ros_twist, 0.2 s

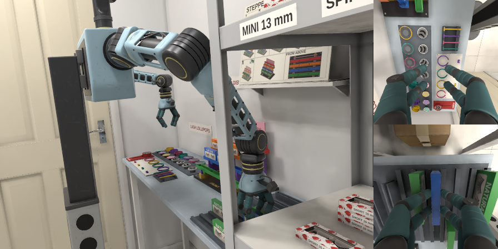R 333 -456 53, 0 0 -100, -100 1 0, 11, tips 19 -13 131, 19 14 131, -19 14 130, -19 -14 131. L 368 294 244, 1 0 -100, -100 -1 -1, 32, tips 19 24 131, 19 -24 132, -19 -25 132, -19 24 131. Base. Camera -145 -1118 451, 39 91 -14, 91 -41 -9

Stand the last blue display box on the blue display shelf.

right_twist: {linear: {x: 0.000, y: 0.001, z: 0.141}, angular: {x: 0.00, y: 0.00, z: 0.00}}
right_gripper: {position: 0.000}
right_thumb: {thumb_x: 0.000, thumb_y: 0.000, thumb_z: 0.000}
right_index: {index_x: 0.000, index_y: 0.000, index_z: 0.000}
right_middle: {middle_x: 0.000, middle_y: 0.000, middle_z: 0.000}
right_ring: {ring_x: 0.000, ring_y: 0.000, ring_z: 0.000}
left_twist: {linear: {x: 0.002, y: -0.001, z: 0.000}, angular: {x: 0.00, y: 0.00, z: 0.00}}
left_gripper: {position: 0.032}
left_thumb: {thumb_x: 0.000, thumb_y: 0.000, thumb_z: 0.000}
left_index: {index_x: 0.000, index_y: 0.000, index_z: 0.000}
left_middle: {middle_x: 0.000, middle_y: 0.000, middle_z: 0.000}
left_ring: {ring_x: 0.000, ring_y: 0.000, ring_z: 0.000}
cmd_vel: {linear: {x: 0.000, y: 0.000}, angular: {z: 0.00}}
